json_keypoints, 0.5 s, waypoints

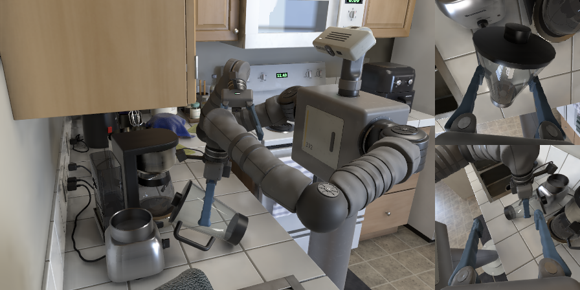R 363 -67 1192, 31 72 -62, 92 -39 0, 124. L 501 34 1021, 13 -6 -99, -45 -89 0, 107. Camera 811 843 1559, -36 -86 -37, -92 38 1
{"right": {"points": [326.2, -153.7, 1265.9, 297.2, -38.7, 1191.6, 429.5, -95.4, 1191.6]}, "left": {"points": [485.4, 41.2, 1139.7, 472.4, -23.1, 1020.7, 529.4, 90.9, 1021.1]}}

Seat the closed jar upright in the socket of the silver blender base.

{"right": {"points": [326.0, -154.1, 1265.3, 297.3, -38.7, 1191.4, 429.6, -95.6, 1191.7]}, "left": {"points": [474.8, 50.8, 1148.1, 470.6, -14.4, 1031.5, 528.5, 88.3, 1031.6]}}
